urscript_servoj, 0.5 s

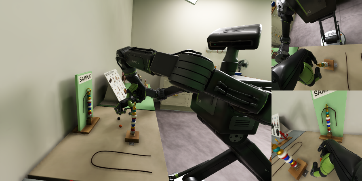R joints 42 44 -43 109 67 -49 57, 509 -69 76, -8 77 -63, 99 10 0, 25, tips 16 19 107, 16 75 108, 6 44 74, -10 40 66, -22 39 60. L joints 109 13 -96 69 129 -97 -91, 467 26 193, 24 14 -96, 83 48 28, 4, tips 18 -33 107, 18 -61 108, 6 -44 73, -10 -40 65, -21 -39 59. Torso joints 296. Base. Camera 494 584 408, -5 -96 -26, -100 4 6
servoj([0.7370, 0.7612, -0.7418, 1.8962, 1.1728, -0.8526, 0.9875]) # right
rq_move(189) # right
set_thumb([0.016, 0.019, 0.107]) # right
set_index([0.016, 0.075, 0.108]) # right
set_middle([0.006, 0.044, 0.074]) # right
set_ring([-0.010, 0.040, 0.066]) # right
set_little([-0.022, 0.039, 0.060]) # right
servoj([1.9096, 0.2206, -1.6686, 1.2060, 2.2537, -1.6849, -1.5891]) # left
rq_move(244) # left
set_thumb([0.018, -0.033, 0.107]) # left
set_index([0.018, -0.061, 0.108]) # left
set_middle([0.006, -0.044, 0.073]) # left
set_ring([-0.010, -0.040, 0.065]) # left
set_little([-0.021, -0.039, 0.059]) # left
set_torso([0.296])
set_base([0.000, 0.000, 0.0000])

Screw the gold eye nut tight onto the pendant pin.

servoj([0.7365, 0.7617, -0.7417, 1.8959, 1.1731, -0.8517, 0.9868]) # right
servoj([2.0759, 0.3885, -1.8513, 1.4911, 2.1856, -1.2081, -0.4339]) # left
set_thumb([0.018, -0.034, 0.107]) # left
set_middle([0.006, -0.043, 0.074]) # left
set_base([0.000, 0.000, 0.0003])
